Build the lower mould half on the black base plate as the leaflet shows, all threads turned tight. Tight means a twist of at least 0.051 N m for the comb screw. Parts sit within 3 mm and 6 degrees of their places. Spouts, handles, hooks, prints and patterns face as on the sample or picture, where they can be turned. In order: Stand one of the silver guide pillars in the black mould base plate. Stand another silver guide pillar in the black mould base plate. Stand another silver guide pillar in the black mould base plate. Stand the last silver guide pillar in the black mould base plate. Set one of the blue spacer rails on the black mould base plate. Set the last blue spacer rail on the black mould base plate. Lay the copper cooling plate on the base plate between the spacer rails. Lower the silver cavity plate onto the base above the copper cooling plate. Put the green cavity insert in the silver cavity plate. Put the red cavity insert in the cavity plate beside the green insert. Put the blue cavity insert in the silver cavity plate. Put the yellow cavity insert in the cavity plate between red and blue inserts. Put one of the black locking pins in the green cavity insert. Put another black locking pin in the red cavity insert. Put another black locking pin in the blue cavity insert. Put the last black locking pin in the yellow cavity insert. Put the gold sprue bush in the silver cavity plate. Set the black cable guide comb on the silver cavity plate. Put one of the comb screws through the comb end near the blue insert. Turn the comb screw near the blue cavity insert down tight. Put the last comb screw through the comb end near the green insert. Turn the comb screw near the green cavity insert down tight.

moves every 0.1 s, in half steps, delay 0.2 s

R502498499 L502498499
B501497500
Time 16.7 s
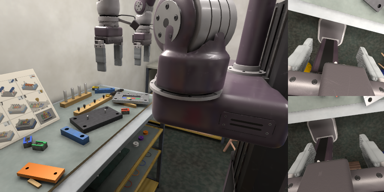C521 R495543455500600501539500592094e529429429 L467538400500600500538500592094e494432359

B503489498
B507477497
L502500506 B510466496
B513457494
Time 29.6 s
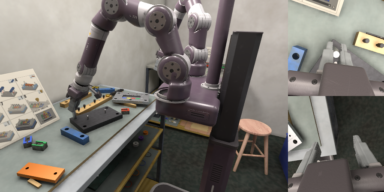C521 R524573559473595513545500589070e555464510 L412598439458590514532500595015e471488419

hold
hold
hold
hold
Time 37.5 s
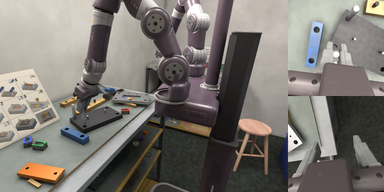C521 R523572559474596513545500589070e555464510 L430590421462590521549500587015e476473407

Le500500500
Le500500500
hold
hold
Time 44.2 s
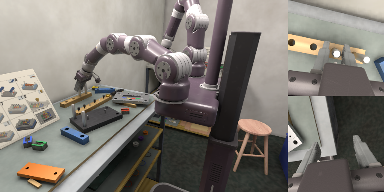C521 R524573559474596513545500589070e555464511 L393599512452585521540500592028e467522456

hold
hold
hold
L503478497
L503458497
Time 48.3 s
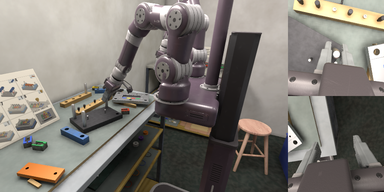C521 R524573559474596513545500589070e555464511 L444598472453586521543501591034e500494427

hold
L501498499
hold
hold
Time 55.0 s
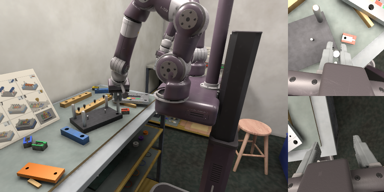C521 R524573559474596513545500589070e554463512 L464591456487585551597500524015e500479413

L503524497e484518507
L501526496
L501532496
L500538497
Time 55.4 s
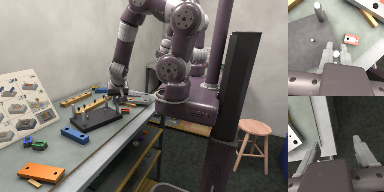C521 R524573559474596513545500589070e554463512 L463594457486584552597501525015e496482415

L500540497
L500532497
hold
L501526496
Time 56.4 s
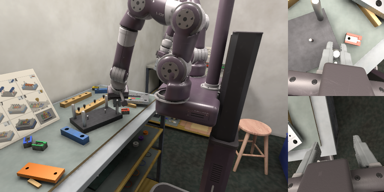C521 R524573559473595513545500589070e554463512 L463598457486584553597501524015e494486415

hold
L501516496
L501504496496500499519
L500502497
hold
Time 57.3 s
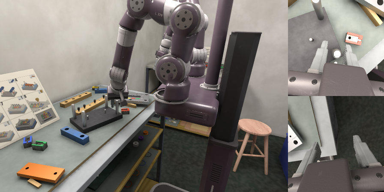C521 R523572559474596513545500589070e555463511 L463598457486585552597501524034e495486415

L500480497
Re503508492 L501458496e506484497
L504444490499498499500e517452489
Re501504496 L506434480496496499500e520438486
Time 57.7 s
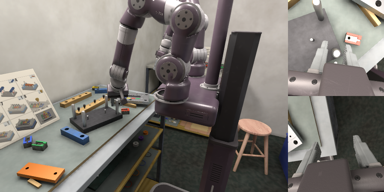C521 R523573559474596513545500589070e555463511 L463595456486585552597501524034e495484415

Re501506496 L506418460494492497500e527420479
L510408445493488496522
L512400438492486497500
L512402435492484497500
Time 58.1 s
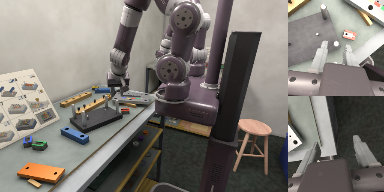C521 R523572559474596513545500590070e555464510 L464579450485586548596500529034e501470411

L506404429489482494500e612470459
L495414421484478493500e606494471
L478436409479472490500
L462458411477468489500
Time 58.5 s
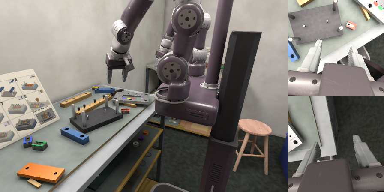C521 R524573559474596513545500589070e555465510 L466558436482590540591500541056e521457402

L459482431480472489500
L465496450486478491500
L462506453487478490500
L455516446484474487500
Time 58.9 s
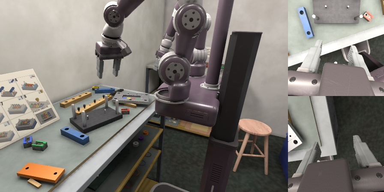C521 R524572559474596513545500589070e555465510 L459550419482596524581500559056e527457401

L441540446483472486500
L431568453483470486500
L434592470487476487500
L441602488492482491500
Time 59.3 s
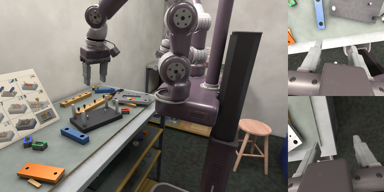C521 R524572559473596513545500589070e555465510 L449556409489599511568500573056e513457402

L446606497493486496500
L449608500493486496500
L450604501494488494500
L453596501496488496500
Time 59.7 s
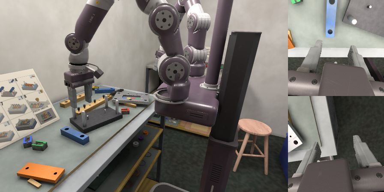C521 R523572559474596513545500589070e555465510 L435579406496600503558500582056e486467403

L465574501497490497500
L479548501497494500500
L492524500
hold
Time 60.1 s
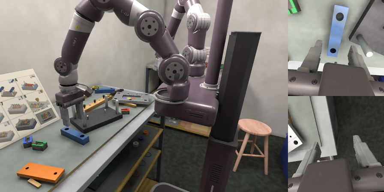C521 R523573559474596513545500589070e555465510 L426597407500600500551500586056e466481405

L503500497500500500500
hold
hold
L501516501
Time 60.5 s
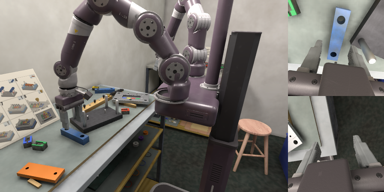C521 R524572559474596513545500589070e555465510 L425599406500600499551501586056e464484405

L501534501500502500488
L501548501
L503554500
L501544499
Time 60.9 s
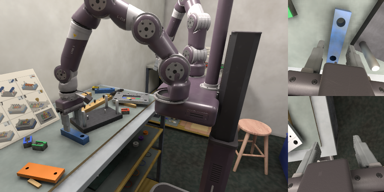C521 R523573559474596513545500589070e555465510 L425604407500600499551500586044e462487406

L501530499
L503514500
hold
hold
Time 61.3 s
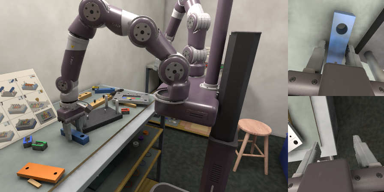C521 R523572559474596513545500589070e555465510 L425613407501600499551500586044e457494406

L501498499501500501479
hold
hold
hold
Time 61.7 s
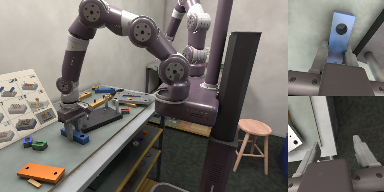C521 R523573559474596513545500589070e555465510 L425614407500600500551500586031e457494406

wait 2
L501476499
L501452499
L500416500499500501500
L501386504499502501500
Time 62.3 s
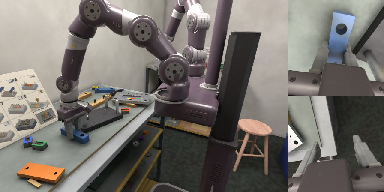C521 R523573559474596513545500589070e555465510 L425611407500600500551500586032e458493406

L498384527500508500500
L494402554501516501500
L491434582501524501500
L491462596501528501500
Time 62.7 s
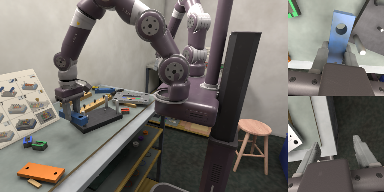C521 R524572559474596513545500589070e555465510 L425590410500600499555500584032e468480406

L491486582501524501500
L496498555501516501500
L500498525501508501500
L501494507
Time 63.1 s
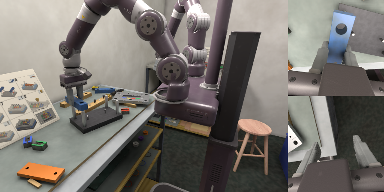C521 R523573559474596513545500589070e555465510 L423585428499600500569501573032e471478415

hold
hold
hold
hold
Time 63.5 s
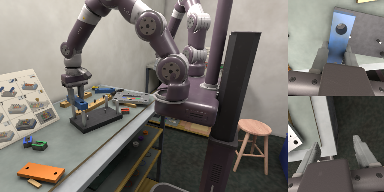C521 R523572559474596513545500589070e555465510 L423585430499600500570500571032e471479417

L503492500
L504492501
hold
hold
hold
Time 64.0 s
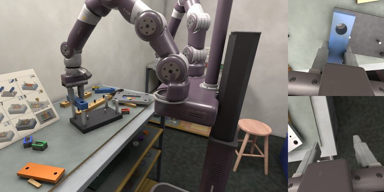C521 R523573559474596513545500589070e555465510 L423585430499600500570501571032e471479417

L503502497499502499500
L504512493
L504516496501500499500
L503516497
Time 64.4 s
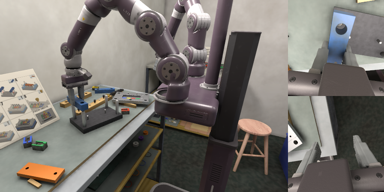C521 R523573559474596513545500589070e555465510 L423586430500600500571500571032e470479417

L503524497
L503536500
L503540500
L503540500
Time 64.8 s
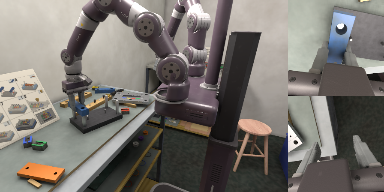C521 R523573559474596513545500589070e555465510 L423593430500600501571500571032e467482418

L503540500
L503538497
L503530497
L501518499
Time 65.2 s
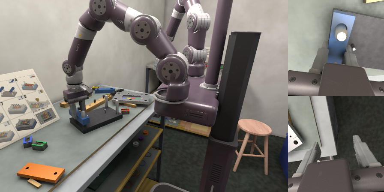C521 R523573559474596513545500589070e555465510 L423604430500600500571499571032e463489419

L503504500
L506500500500500500500
hold
hold
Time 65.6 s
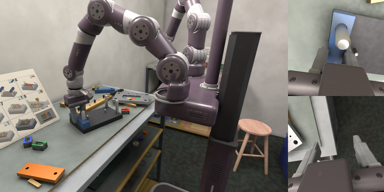C521 R524573559474596513545500589070e555465510 L423608430500600500571500571032e460492420

L501498499
L501500499500500500518
hold
hold
L501498499
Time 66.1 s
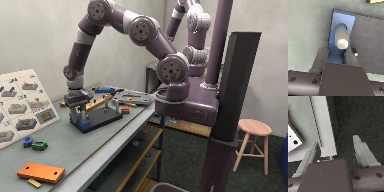C521 R523573559474596513545500589070e555465510 L423608430500600500571500571046e460492420

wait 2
R480502497500496500490 L501480499
R453508493500490500500 L503458497
R424514491501482501500 L506436489501496501500
R398518488500478503500 L509418477503494503500
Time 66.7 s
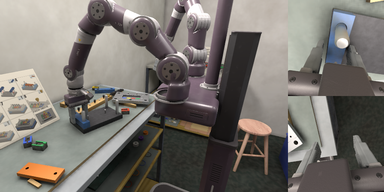C521 R522573559474596513544500590065e554465510 L423606430500600500571500571050e461491420

R384520485500474503500 L513402470504494504500
R378522485500472503500 L517396466506492506520
R378522485500474503500 L521402453507490507500
R378520485501474504500 L527414439508486509500
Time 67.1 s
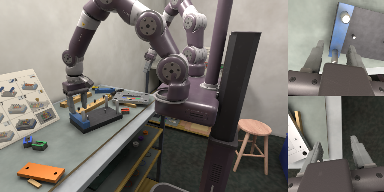C521 R501577557472596509529500596060e543469515 L425589426497600502568500573050e470479415

R378520485501474504500 L534444421511480511500
R377520487500472503500 L540476404511478514500
R377522487500472503500 L541498400510478516500
R378522485500474506500 L540506407508478517500
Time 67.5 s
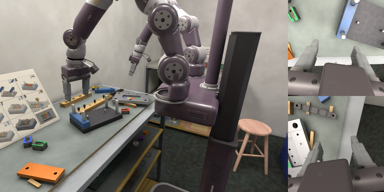C521 R474582555470595503510500600060e527478520 L431572413489599509560500580070e487466405

R381522485500476506500 L531508429507482513500
R390520488501476504500 L521508451503488508500
R415514491500480503500 L511506475
R445508496500488503500
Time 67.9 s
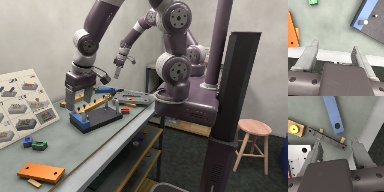C521 R447588552469595496490500599060e511492522 L438572395475596514547499588070e496464396

R473502498501494504500
Re497508500 Le490494499
R501498499
hold
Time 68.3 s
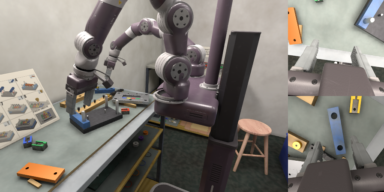C521 R433590551469595494480500598060e504503523 L439573392473596513545500589070e497464395

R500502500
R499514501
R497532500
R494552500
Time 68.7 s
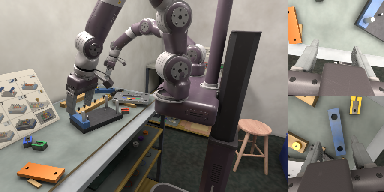C521 R433591551468595494480500598060e504503523 L440573392474596513545500589070e496463395

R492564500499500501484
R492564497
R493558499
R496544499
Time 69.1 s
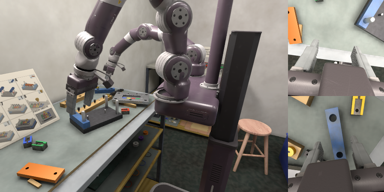C521 R432601551468595493480500598045e501511524 L439573392473596513545500589070e496463395

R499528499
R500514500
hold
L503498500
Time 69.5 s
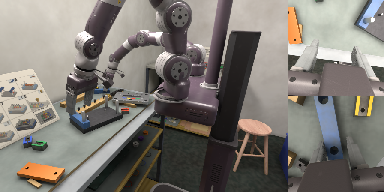C521 R430612551468595493479500598044e499520525 L439573392473596513545500589070e496463395

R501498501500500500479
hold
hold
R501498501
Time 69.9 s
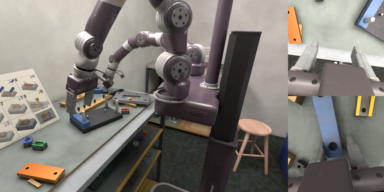C521 R430612550468595493479501598033e498520525 L440573392474596513545500589070e496463395

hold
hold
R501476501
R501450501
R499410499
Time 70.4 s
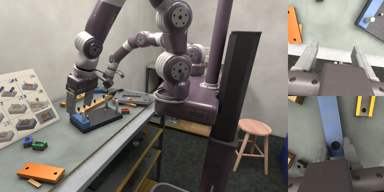C521 R430612551468595493479500598032e498520525 L440573392474596513545500589070e496463395

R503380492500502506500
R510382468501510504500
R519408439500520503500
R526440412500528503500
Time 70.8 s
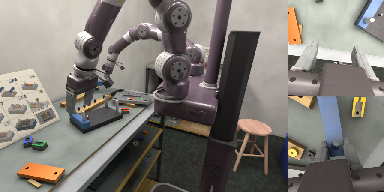C521 R431594550469595494481500598032e501509523 L439573392474596513545500589070e496463395

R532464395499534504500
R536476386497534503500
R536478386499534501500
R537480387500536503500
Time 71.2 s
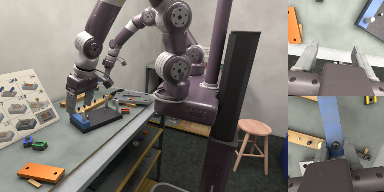C521 R436585530469595502505499600032e506491510 L439573392474596513545500589070e496463395

R537480387499536504500
R537482384499534504500
R537484384500534503500
R537490384500536503500
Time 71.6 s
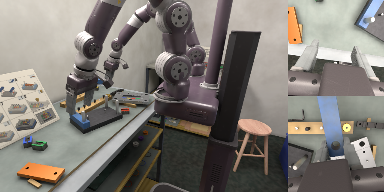C521 R444582505470595511533499594032e511481494 L439573392474596513545500589070e496463395

R536492386499536504500
R537496390499534504500
R534498398500530503500
R526498421501524504500
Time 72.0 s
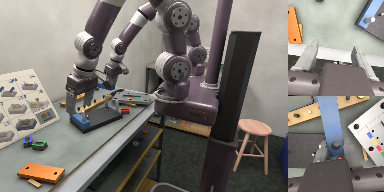C521 R452582480475595519558499582032e516479479 L439573391474596513545500589070e496463395

R519498448501516504500
R510496476
R503492494500502503500
hold
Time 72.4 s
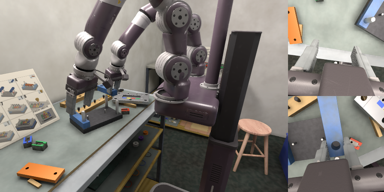C521 R457584465478595523570499571032e517481469 L439573391474596513545500589070e496463395

hold
R503492500504500504500
hold
R509490494
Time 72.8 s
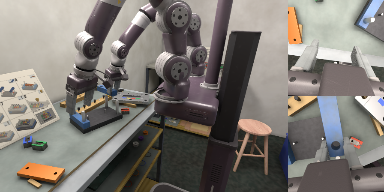C521 R457584465478595522571500571032e517481468 L439573392474596513545500589070e496463395

R516490487
R526492477504500504500
R534492469
R535490470
